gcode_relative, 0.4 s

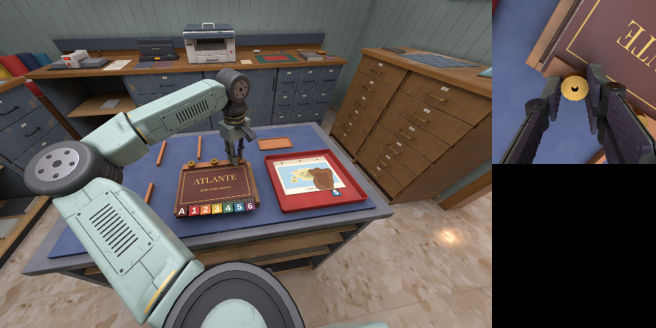R 673 -49 951, 0 0 -100, -56 83 0, 24. Base. Camera 236 -13 1350, 70 -11 -71, -16 -99 0

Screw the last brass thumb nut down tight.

G91 G1 X-0.2 Y-0.3 Z-0.1 A0.0 B0.0 C-51.4 S15.0
